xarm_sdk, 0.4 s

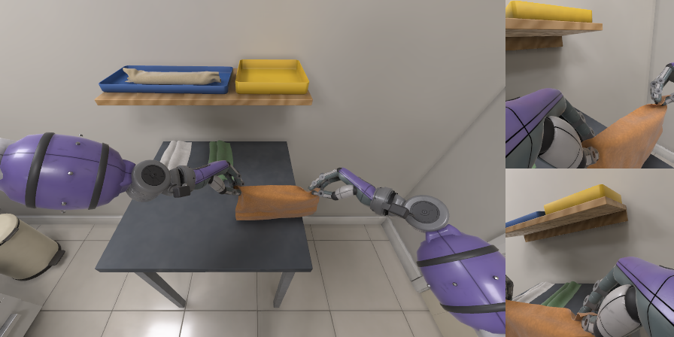R 494 -168 150, 13 78 -61, 95 8 30, 0, tips 14 46 122, 22 56 125, 4 54 124, -13 51 122. L 496 39 150, -5 -58 -81, -89 40 -24, 0, tips 15 -45 122, 20 -56 125, 4 -54 124, -12 -51 122. Base. Head 0 45. Camera 166 0 561, 71 0 -70, 0 -100 0
right.set_servo_cartesian([494.2, -168.0, 150.5, 153.9, -47.2, 114.5])
right.set_gripper_position(0)
right.move_thumb(14.3, 46.3, 121.7)
right.move_index(21.6, 56.1, 125.4)
right.move_middle(4.0, 54.2, 124.2)
right.move_ring(-12.6, 50.9, 121.8)
left.set_servo_cartesian([495.7, 38.5, 150.3, -163.7, -32.4, -123.2])
left.set_gripper_position(0)
left.move_thumb(14.6, -45.0, 122.2)
left.move_index(20.2, -56.2, 125.2)
left.move_middle(4.4, -54.4, 124.1)
left.move_ring(-12.3, -51.1, 121.6)
base.move(0.0, 0.0, 0.0)
head.move(0.0, 44.7)

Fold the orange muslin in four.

right.set_servo_cartesian([466.9, -168.3, 122.5, 163.0, -48.5, 108.2])
right.set_gripper_position(3)
right.move_thumb(17.0, 59.7, 115.3)
right.move_index(20.4, 43.6, 120.1)
right.move_middle(4.6, 50.7, 122.5)
right.move_ring(-12.6, 50.7, 121.8)
left.set_servo_cartesian([468.2, 39.1, 123.4, -172.5, -32.1, -121.3])
left.move_thumb(17.7, -60.7, 115.2)
left.move_index(19.7, -43.2, 120.0)
left.move_middle(4.6, -49.8, 122.1)
left.move_ring(-12.3, -51.4, 121.6)
base.move(0.1, 0.0, 0.0)
